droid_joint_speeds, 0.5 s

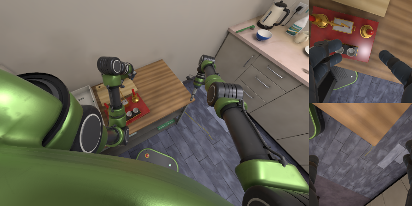R joints -12 61 15 9 -115 13, 664 -77 169, 0 0 -100, 100 0 0, 126, tips 0 -75 146, 12 74 147, -12 74 147. L joints 20 6 139 21 -106 140, 460 343 337, 12 22 -97, 88 -47 0, 55, tips 0 37 145, 12 -35 146, -12 -36 146. Torso joints 704. Base. Camera 95 24 911, 44 17 -88, 35 -94 0

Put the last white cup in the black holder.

done
